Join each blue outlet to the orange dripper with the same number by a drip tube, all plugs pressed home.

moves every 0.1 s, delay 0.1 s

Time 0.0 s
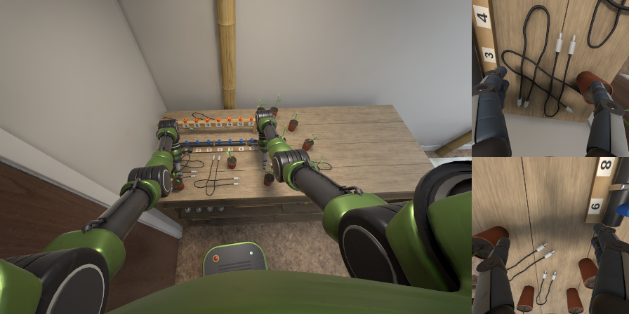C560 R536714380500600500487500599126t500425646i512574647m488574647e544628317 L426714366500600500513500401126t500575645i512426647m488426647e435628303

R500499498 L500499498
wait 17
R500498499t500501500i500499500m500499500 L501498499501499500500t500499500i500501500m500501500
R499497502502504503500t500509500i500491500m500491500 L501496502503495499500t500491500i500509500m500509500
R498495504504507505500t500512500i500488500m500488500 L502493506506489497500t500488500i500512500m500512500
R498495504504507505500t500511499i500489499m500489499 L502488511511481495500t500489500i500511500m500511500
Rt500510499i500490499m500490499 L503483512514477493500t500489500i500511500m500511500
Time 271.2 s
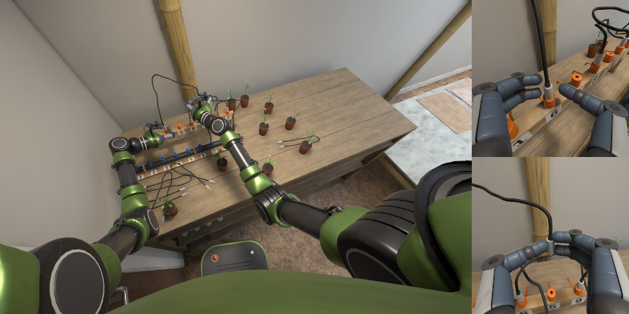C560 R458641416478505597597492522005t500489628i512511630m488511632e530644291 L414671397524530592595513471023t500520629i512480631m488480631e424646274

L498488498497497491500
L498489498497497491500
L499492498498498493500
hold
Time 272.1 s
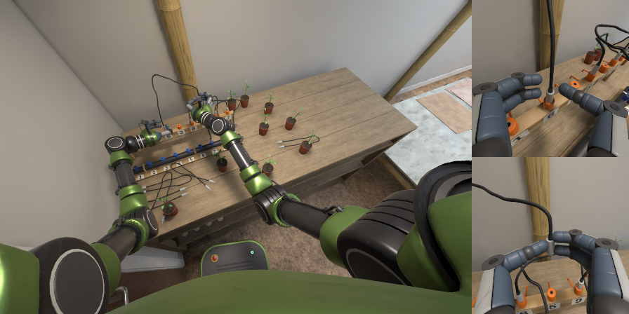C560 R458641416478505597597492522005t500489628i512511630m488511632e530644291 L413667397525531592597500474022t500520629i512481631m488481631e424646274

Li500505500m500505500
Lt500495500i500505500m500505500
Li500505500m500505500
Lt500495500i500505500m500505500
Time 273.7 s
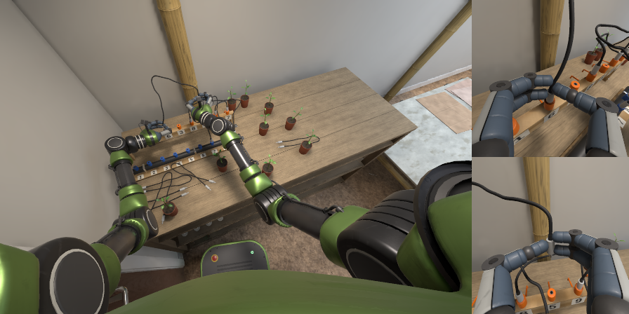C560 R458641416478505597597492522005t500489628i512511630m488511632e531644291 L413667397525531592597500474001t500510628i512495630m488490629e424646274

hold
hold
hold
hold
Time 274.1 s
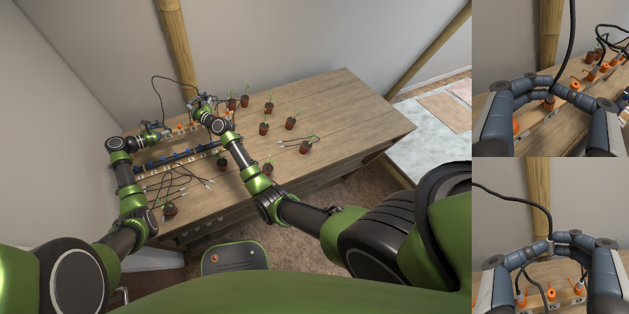C560 R458641416478505597597492522005t500489628i512511630m488511632e531644290 L413667397525531592597500474000t500510628i512495630m488490629e424646274

hold
L502501499
L502504499499500500500
L503509499
L503514499
L504516499498500499500
L504517500i500514492
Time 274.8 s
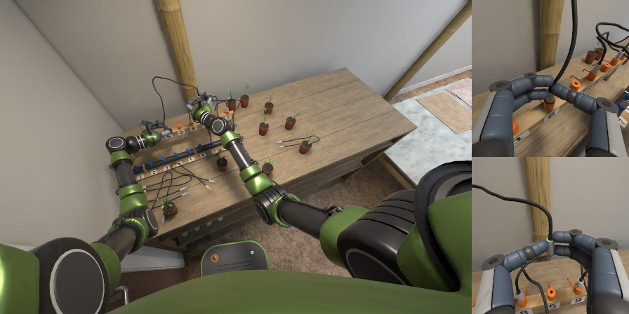C559 R458641416478505598597492522005t500489628i512511630m488511632e530644291 L413668398524531592597501474000t500510627i512496629m488490629e423645275

L503517499
L502517497t500484489
hold
L502516498
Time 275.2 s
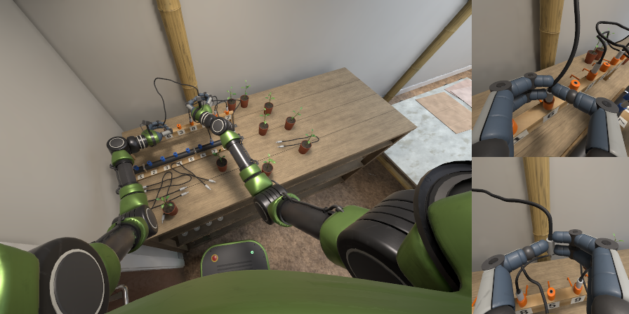C559 R457641417478505598597492522005t500489628i512511630m488511632e530644292 L413668399524531592597500474000t500509627i512496629m488489629e423645276

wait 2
L501510498
L500504498499500500500
L500500498500500500500
L499497498
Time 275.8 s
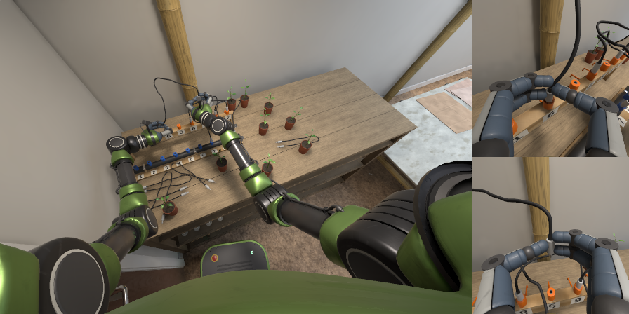C559 R458641417478505598597492522005t500489628i512511630m488511632e530644292 L413668398524532592597500474000t500510627i512496629m488489630e423645276

L499497498
L499497498
hold
R501499498
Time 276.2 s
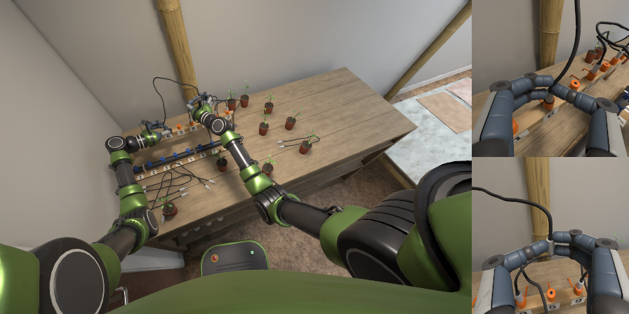C560 R458641416478505597597492522005t500489628i512511630m488511632e530644290 L413667397524532592597500474000t500510627i512496629m488489630e424646274

L500498498501500500500
hold
hold
hold
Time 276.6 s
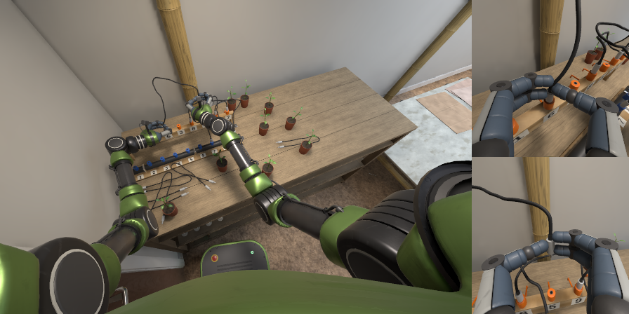C560 R458641416478505597597492522005t500489628i512511630m488511632e530644290 L413667397524531592597500474000t500510627i512496629m488490630e424646274

Lt500490493i500506495m500508495
Ri500497498 Lt500502499i500493500m500497499
Rt500504498 Lt500512502i500484501m500490500
Rm500495497 Lt500513502i500483501m500489501
Lt500511502i500487501
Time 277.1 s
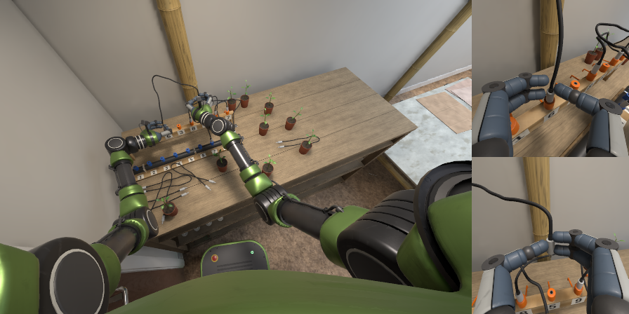C560 R458641416478505597597492522005t500489628i512511630m488511632e530644290 L413667397524531592597500474014t500516628i512486630m488484629e424646274

Lt500504501i500495501
Rt500503499
hold
hold
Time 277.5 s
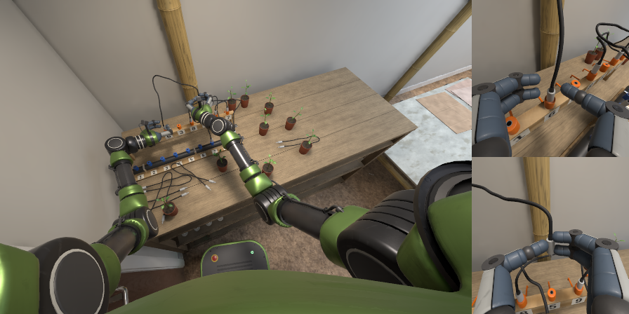C560 R458642416478505597597492522005t500489629i512511630m488511632e530644291 L413667397524531592597500474028t500523629i512478631m488478630e424646274

L501498497
L498493488
R501499498 L495487477
R500498495501500501500 L493479469496504501500
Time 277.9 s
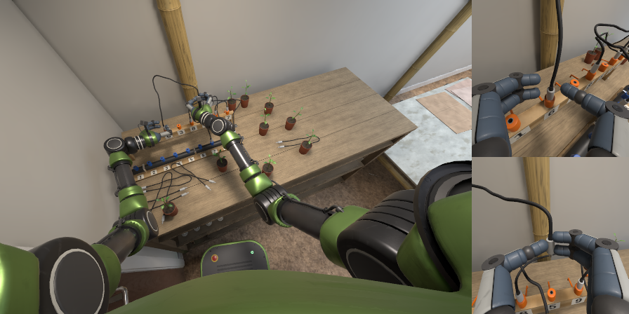C560 R458642416478505597597492522005t500488629i512511630m488511632e530644290 L412666394524531592597500474028t500523629i512478631m488478630e424646273

R499496490503500501500 L494471470490509502500
R496495481505500501500 L499464493482516504500
R493496474507499500500 L505459518477519506500
R489503467507495500500 L511452530485512505500
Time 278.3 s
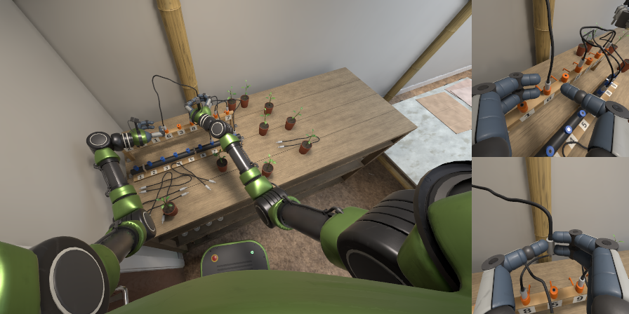C559 R457640412478501598597492522005t500488629i512511630m488511632e531645289 L411656388534544583593499463028t500523629i512478631m488478630e422646273

R488510465506491500500 L515447527498502502500
R489518463503492500500 L516449514511491498500
R493521462 L514452502518486495500
R497525461500501500500 L513457498518486495500
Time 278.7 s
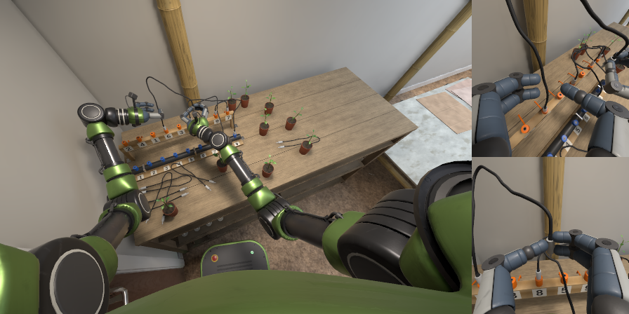C560 R452645400470496595595490529005t500488629i512511630m488511632e534648280 L415639396534546582592500462028t500523629i512478631m488478630e418638284

R501530461499505499500 L512462500514489496500
R503536468500507499500 L511471505508493497500
R505540477500506500500 L508481506504496499500
R504540487500504500500 L505491504
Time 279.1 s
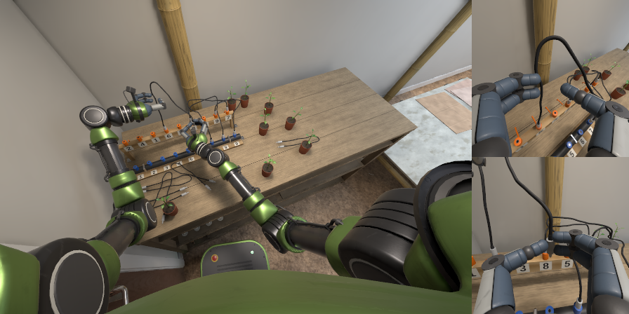C559 R452656388475496597597490524005t500488629i512511630m488511632e537652272 L419627398525532591596500474028t500523629i512478631m488478630e423643280

R503536493 L503496501
R502532497 L502498499
R501530498
R501529499
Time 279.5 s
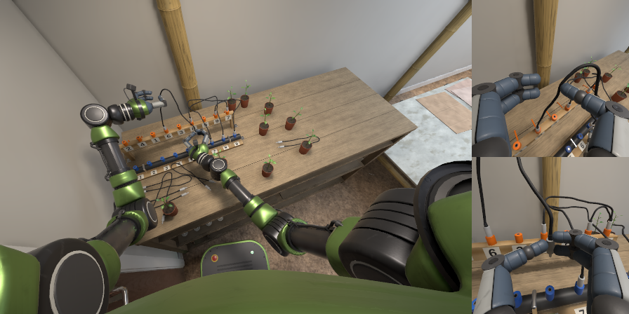C560 R453669386478497597597490522005t500488629i512511630m488511632e537652270 L419625398524531592597500474028t500523629i512478631m488478630e423643280

R501529500
R501528500
R501526500
R502524499
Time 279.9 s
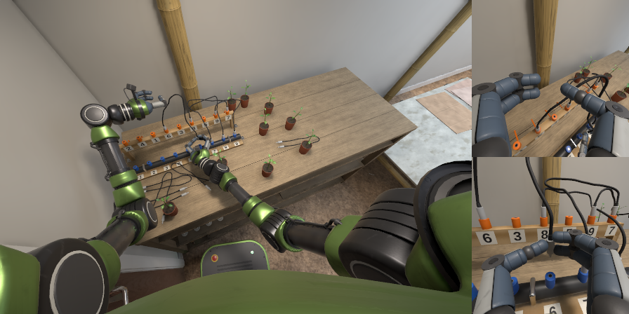C560 R452679386478497597597490522005t500488629i512511630m488511631e535651272 L419625398524531592597500474028t500523629i512478631m488478630e423643280

R501519499
R501512499
hold
hold
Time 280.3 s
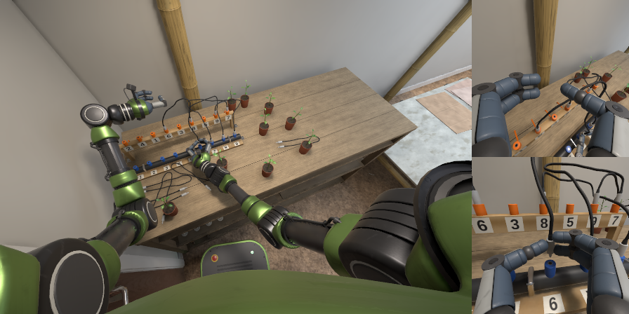C560 R453686386478496597597490522005t500488629i512511630m488511631e533650275 L419625398524531592597500474028t500523629i512478631m488478630e423643280

hold
hold
R500500499496500499500
R500501499492500498500
R500501498490500497500
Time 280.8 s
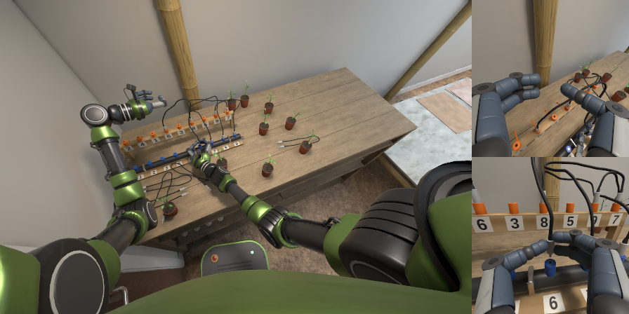C560 R452686386478498598597490522005t500488629i512511630m488511631e533650275 L419625398524531592597500474028t500523629i512478631m488478630e423643280

R502501498490500498500
R503501499
R503501500
R502503500499501500500
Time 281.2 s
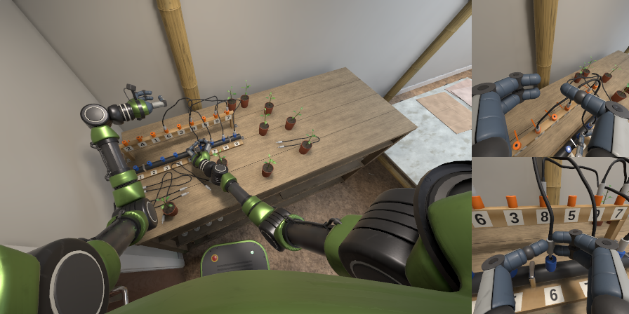C560 R452687385478509597597490523005t500488629i512511630m488511631e535651273 L419625398524531592597500474028t500523629i512478631m488478630e423643280

R501505499
R500506499
R501506499
hold
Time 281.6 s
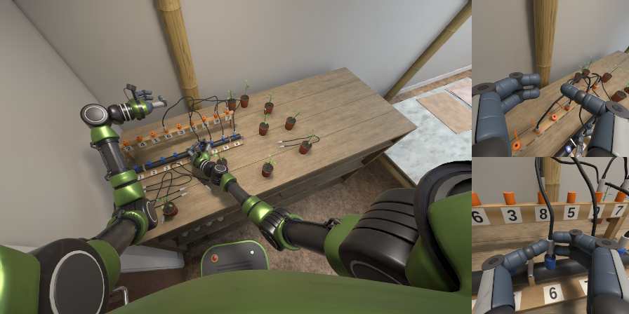C560 R453689386479510597597490522005t500488629i512511630m488511631e534651274 L419625398524531592597500474028t500523629i512478631m488478630e423643280

Rt500505497i500496498m500494497
hold
hold
R501505498t500509495i500493496m500491495
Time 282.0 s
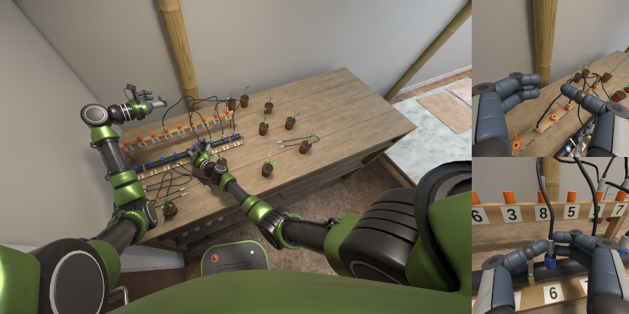C559 R452689386479510597597490522005t500489628i512511630m488511631e534650275 L419625398524531592597500474028t500523629i512478631m488478630e423643280

R501508498499500499500t500513492i500489494m500488493
R501513497
R501516497t500512492m500487493
R501517498498500499500
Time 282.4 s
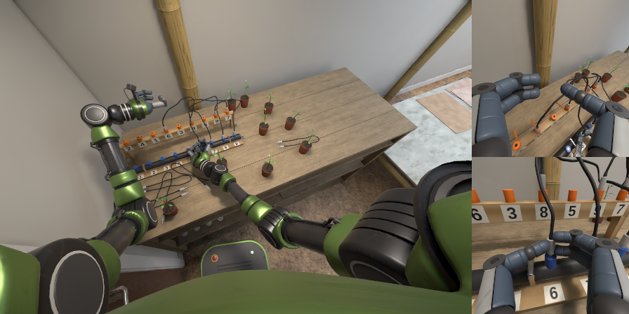C559 R452690386479510597597489522003t500491627i512512631m488511631e533650275 L419625398524531592597500474028t500523629i512478631m488478630e423643281

R501517499
R501516498
R502516497
hold
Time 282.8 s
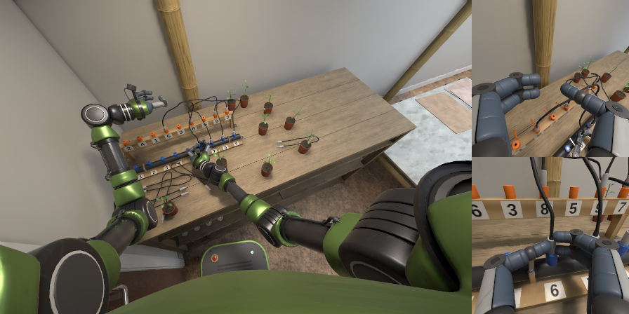C559 R451691387479510597597488522003t500492626i512512631m488512631e531650278 L419625399524531592597501474028t500523629i512478631m488478630e422643282

R502516498
hold
hold
hold
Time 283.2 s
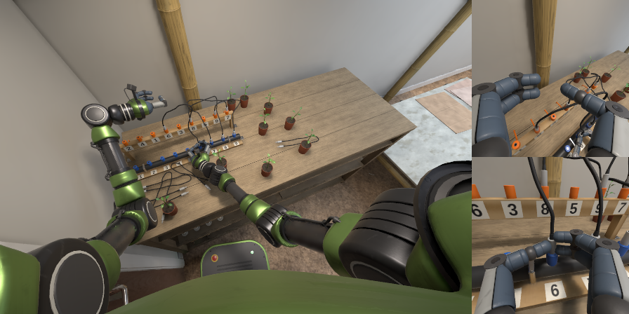C559 R451691387479510597597488522003t500493626i512512631m488513631e531650278 L419625399524531592597501474028t500523629i512478631m488478630e422643282

R503510499
R504505499498500501500
R504501499499500501500
R504498499
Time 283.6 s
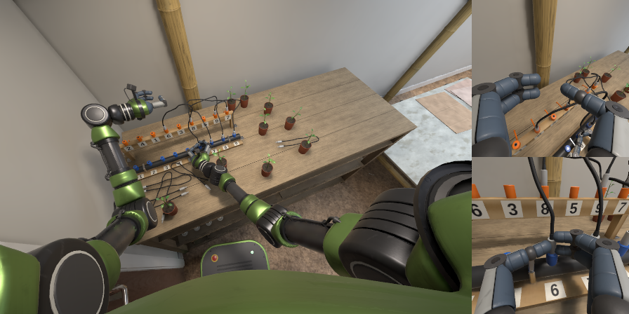C559 R451691387479510597597488522003t500493626i512512631m488513631e532650277 L419625399524531592597501474028t500523629i512478631m488478630e422643282

R503497499500500501500
R503497499
hold
Rt500507496i500491495m500489494
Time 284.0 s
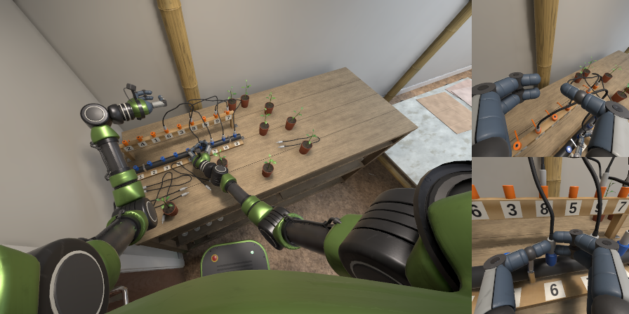C560 R453691385479511597597489522002t500492626i512512631m488512632e534650274 L420625398524531592597500474028t500523629i512478631m488478630e423643280

Rm500489494
Rt500509495i500489494m500488493
Rt500511493i500488493m500487492
hold
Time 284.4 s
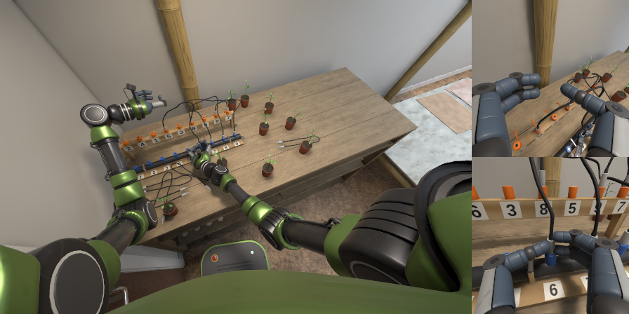C560 R453691385479510597597489522003t500491627i512511631m488511632e534650274 L420625398524531592597500474028t500523629i512478631m488478630e423643280

hold
hold
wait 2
Rt500510493
Rt500505497i500494496m500493495
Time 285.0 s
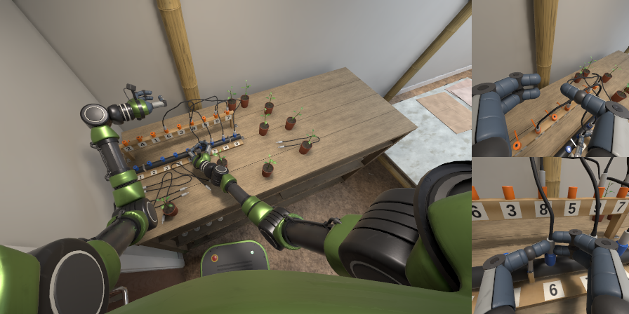C560 R453691385479510597597489522002t500491627i512511631m488510631e534650274 L420625398524531592597500474028t500523629i512478631m488478630e423643280

Rt500496501i500502499m500502498
Rt500491503i500507500m500507499
Rt500490503i500508500m500508500
Rt500492502m500507500
Rt500497500i500502500m500503500
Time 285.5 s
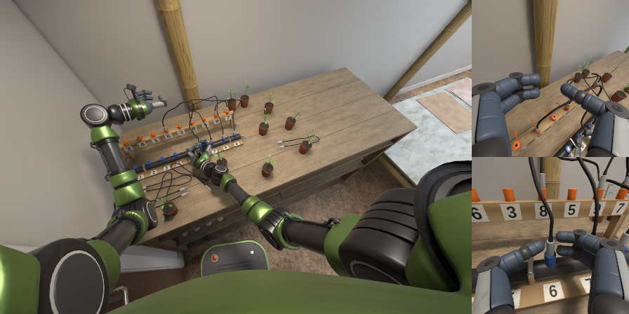C560 R453690386479510597597489522018t500482629i512517630m488516630e534650274 L419625398524531592597500474028t500523629i512478631m488478630e423643280

hold
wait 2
R501498498
R502494496
R502488493
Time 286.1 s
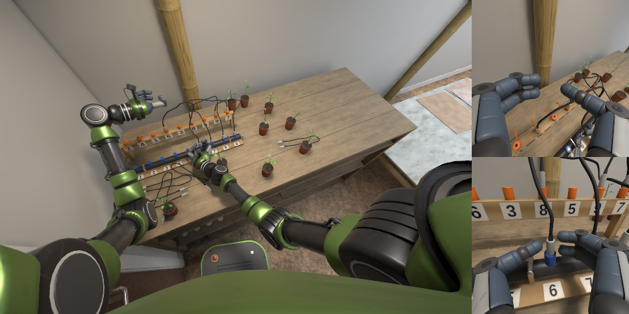C560 R453691385479510597597489522021t500480629i512518630m488518630e534650274 L419625398524531592597500474028t500523629i512478631m488478630e423643280

R503483489
R504478487
R505477486
R504475486
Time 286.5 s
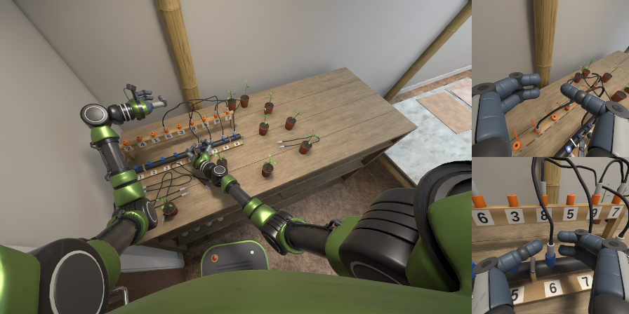C560 R453686382478511597597489523021t500480629i512518630m488518630e537652270 L420625398524531592597500474028t500523629i512478631m488478630e423643280

R504476486
R504475486
R505472485
R507469483
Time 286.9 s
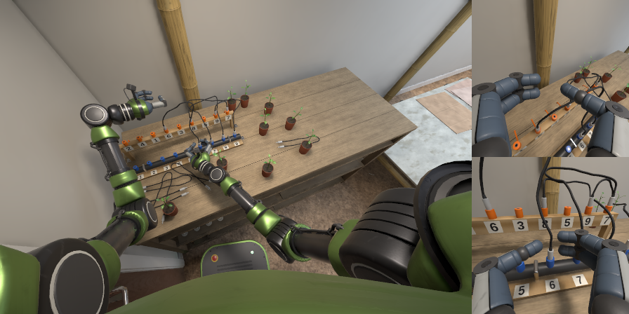C560 R454678378478511597597489523021t500480629i512518630m488518630e541653265 L419625398524531592597500474028t500523629i512478631m488478630e423643280

R515461483499501501500
R527457485496502501500
R546459494492506502500
R562467504488510503500
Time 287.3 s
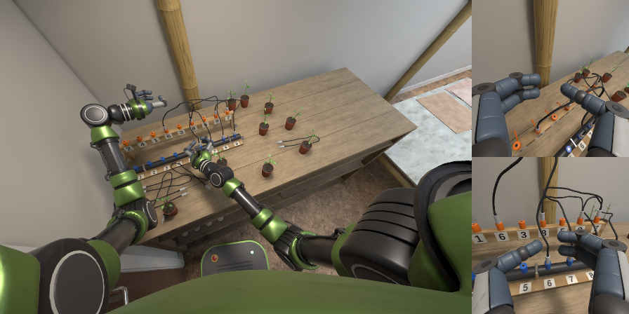C560 R459665372479512597597490522021t500480629i512518630m488518630e547655259 L420625398524531592597500474028t500523629i512478631m488478630e423643280

R573477511484513505500
R577486514482515507500
R578496515479518509500
R577503516476520512500
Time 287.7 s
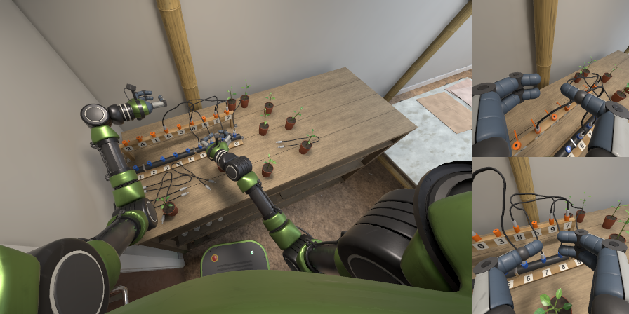C559 R482656375490528595599498510021t500480629i512518630m488518630e552655253 L419625398524531592597500474028t500523629i512478631m488478630e423643280

R575510516474522514500
R571516516473523516500
R567522516473524517500
R563525516473525518500
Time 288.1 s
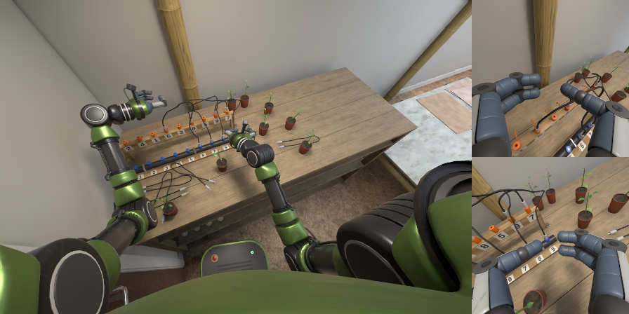C559 R509659380506556583598514484021t500480629i512518630m488518630e552655253 L419625398524531592597500474028t500523629i512478631m488478630e423643280

R559527515473526518500
R556527515473526517500
R553527514473527517500
R552526514474527516500
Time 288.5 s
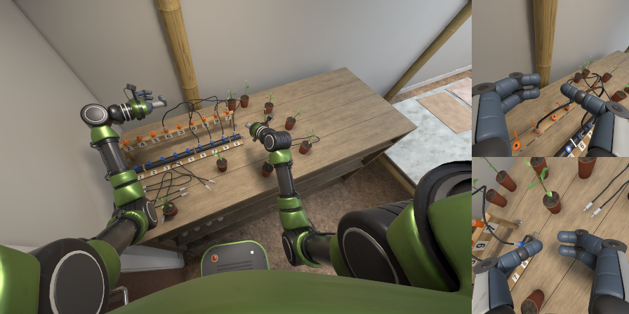C560 R530670385512581557583523449021t500480629i512518630m488518630e551654263 L419625398524531592597500474028t500523629i512478631m488478630e423643280

R551525512474528515500
R551523511475528514500
R550521509475528514500
R548521508476527513500
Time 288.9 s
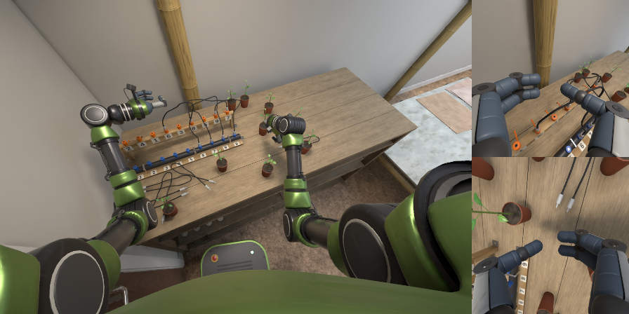C560 R549679389508597524557515419021t500480629i512518630m488518630e553651278 L419625398524531592597500474028t500523629i512478631m488478630e423643280

R544523506478526512500
R538526504481523510500
R527531501487516506500
R515533499493509503500
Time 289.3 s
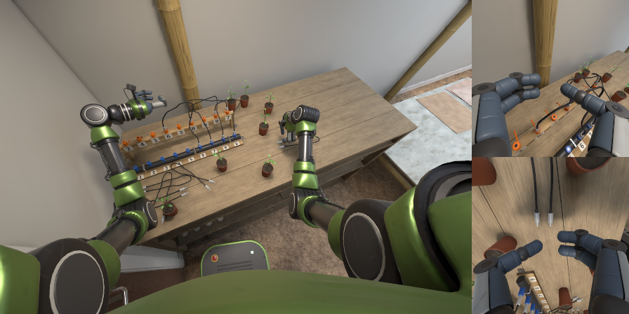C560 R564688391495600495527497404021t500480629i512518630m488518630e559646292 L419625398524531592597500474028t500523629i512478631m488478630e423643280

R506531498497504501500
R502524498
R500514499
hold
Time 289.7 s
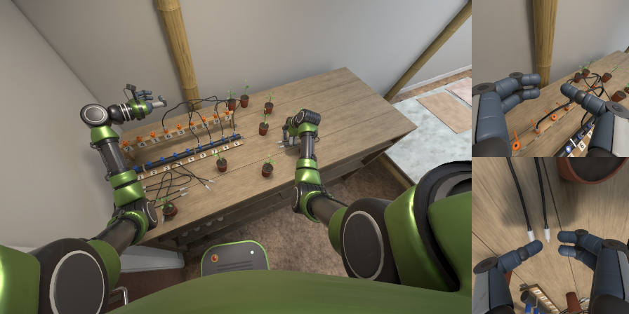C560 R568699391491599489519491402021t500480629i512518630m488518630e560644294 L419625398524531592597500474028t500523629i512478631m488478630e423643280

hold
R500500499
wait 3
R499499499
hold
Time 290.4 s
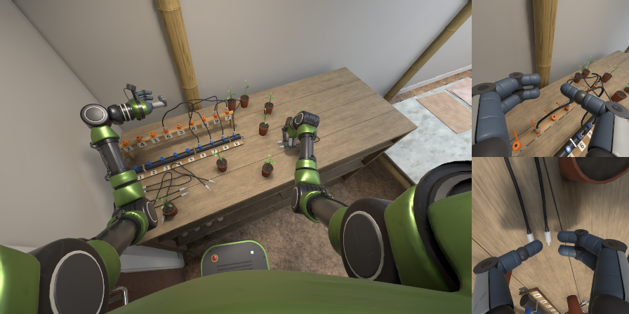C560 R568701391492599489519491402021t500480629i512518630m488518630e560645294 L419625398524531592597500474028t500523629i512478631m488478630e423643280

L499500499
hold
hold
hold
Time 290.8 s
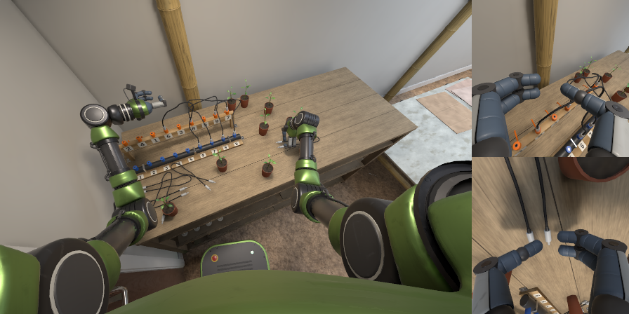C560 R568701391492599489519491402021t500480629i512518630m488518630e560645294 L419625398524531592597500474028t500523629i512478631m488478630e423643280

R504502499501496500500
R507506498501492500500
R509511497501490500500
R508515497500490500500
R505518498
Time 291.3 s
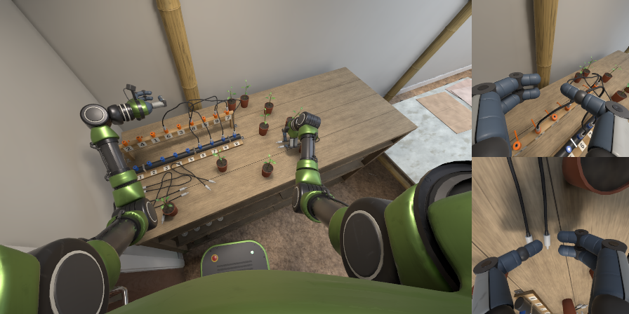C560 R569703391493599489526492404021t500480629i512518630m488518630e561644294 L419625398524531592597500474028t500523629i512478631m488478630e423643280

R502520499
R501516499
R500510499501500500500
R499504500
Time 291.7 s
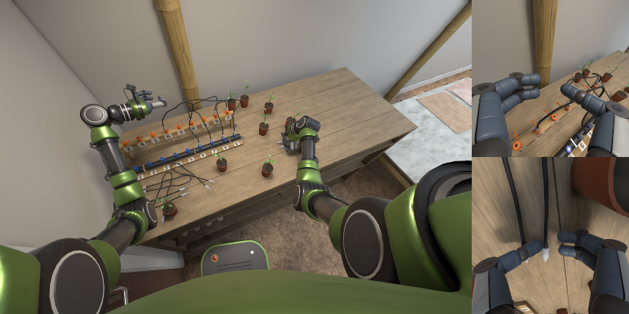C560 R571710390493599488531491405021t500480629i512518630m488518630e562644295 L419625398524531592597500474028t500523629i512478631m488478630e423643280

R498502501
R496501502t500500501
R494501503 L501499499
R489500501t500498502
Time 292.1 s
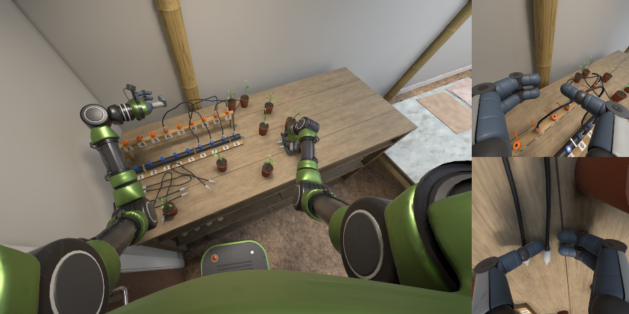C560 R570711391493599490531492405019t500482628i512518630m488518630e562644296 L419625398524531592597500474028t500523629i512478631m488478630e423643280

R486501498
R488505497
R494509497t500497502
Rt500496503
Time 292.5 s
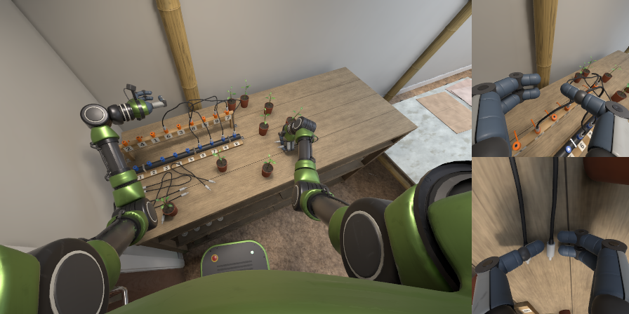C560 R567711392493599490531492405018t500483628i512518630m488518630e561644296 L419625398524531592597500474028t500523629i512478631m488478630e423643280

Rt500495504
Rt500494505
Rt500493505
Rt500492506
hold
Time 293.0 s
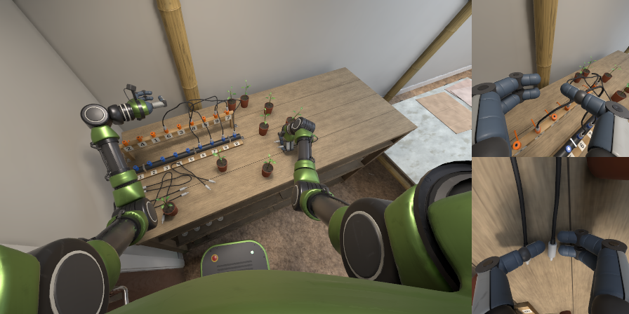C559 R567711393493599491531493405017t500484627i512518630m488518630e561644297 L419625398524531592597500474028t500523629i512478631m488478630e423643281

R499501496t500491506
R498496496t500490506
R496496496t500490506
R495498496498501501500t500492505
R496506496
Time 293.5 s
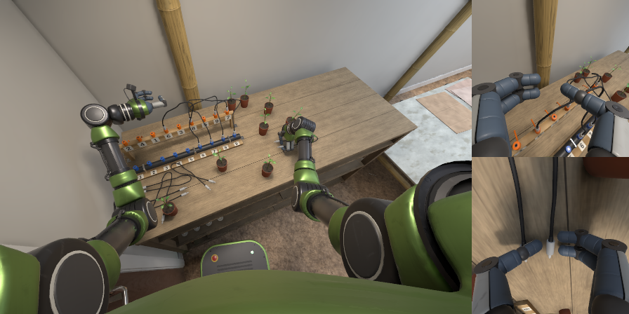C560 R566710391493599490531493405022t500479631i512518630m488518630e560644295 L419625398524531592597500474028t500523629i512478631m488478630e423643280

R497512497t500496502
R498513497t500497501
Rt500497501 L500500500
R499511495498500500500
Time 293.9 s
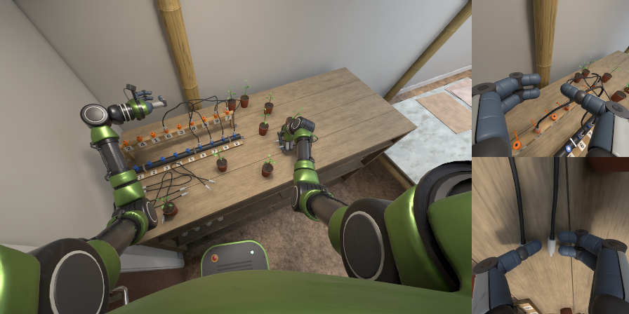C559 R565710392493599491530493405022t500479630i512518630m488518630e560644296 L419625398524531592597500474028t500523629i512478631m488478630e423643281

Rt500497503
hold
hold
Rt500502502i500495500m500496500
